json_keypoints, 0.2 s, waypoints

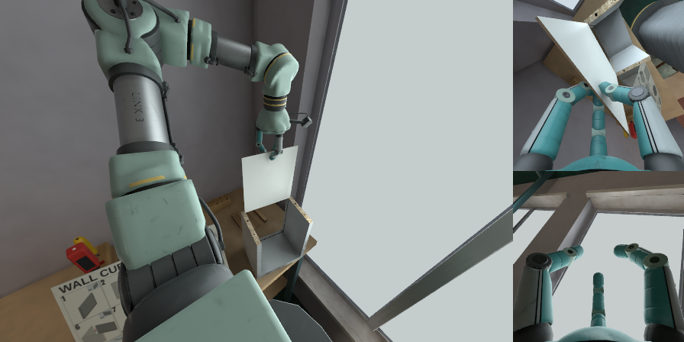R 399 -300 893, 50 -43 -75, 61 79 -5, 50, tips 0 -33 147, 29 17 147, -28 16 147. L 365 443 1271, 2 5 -100, -19 -98 -6, 0, tips 0 10 145, 4 -3 145, -5 -2 145. Base. Head 57 36. Camera 72 75 1548, 44 68 -59, 84 -55 0
{"right": {"points": [338.9, -248.1, 983.2, 378.0, -327.9, 895.4, 420.4, -272.3, 891.6], "thumb": [0.0, -32.8, 146.6], "index": [29.0, 16.6, 146.6], "middle": [-28.5, 16.3, 146.7]}, "left": {"points": [362.8, 436.7, 1390.6, 363.5, 433.5, 1270.2, 367.2, 453.1, 1271.4], "thumb": [0.0, 9.5, 144.6], "index": [4.2, -2.5, 144.7], "middle": [-4.6, -2.2, 144.7]}, "base": [0.0, 0.0, 0.000], "head": [0.994, 0.626]}

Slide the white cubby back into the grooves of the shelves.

{"right": {"points": [338.8, -248.2, 983.2, 378.0, -328.0, 895.3, 420.3, -272.5, 891.6], "thumb": [0.0, -32.8, 147.2], "index": [29.6, 16.7, 146.8], "middle": [-28.9, 16.9, 147.0]}, "left": {"points": [363.1, 436.7, 1388.4, 358.3, 404.6, 1266.3, 373.1, 482.2, 1270.9], "thumb": [0.0, -29.0, 110.6], "index": [-36.9, 21.1, 88.7], "middle": [36.4, 20.7, 88.8]}, "head": [0.992, 0.626]}
